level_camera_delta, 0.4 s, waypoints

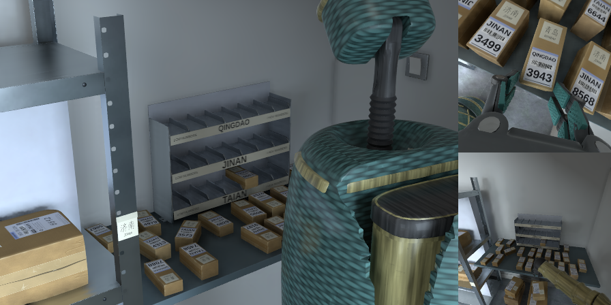R 281 878 1687, -34 88 32, 69 0 73, 66. Base. Camera 910, 0 35 94, 100 1 0

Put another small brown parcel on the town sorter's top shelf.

R500500500500500500461 B500500500
